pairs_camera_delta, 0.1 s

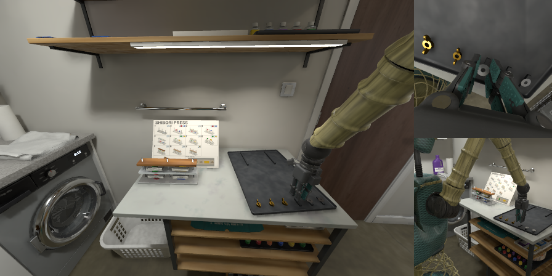R 405 246 611, 0 90 43, 98 -8 16, 21. Base. Camera 539, 0 -91 -42

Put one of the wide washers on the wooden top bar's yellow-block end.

position x=-50 y=-34 z=+4 rotation rx=-0.1 ry=+0.0 rz=-0.1 grip=-2
